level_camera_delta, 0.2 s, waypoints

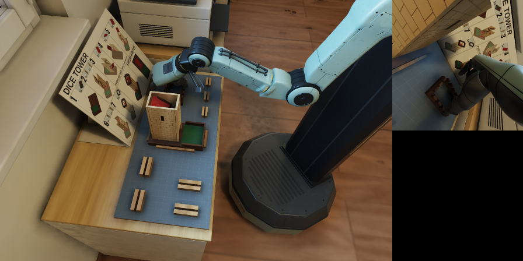R -82 718 676, 4 90 44, -99 8 -6, 68, tips 19 -3 149, 19 115 150, 8 53 89, -13 48 79. Base. Camera 1527, 2 83 55, 100 -3 0

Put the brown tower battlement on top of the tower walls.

R513511508511516508499t500500500i500500500m500500500r500500500 B500500500
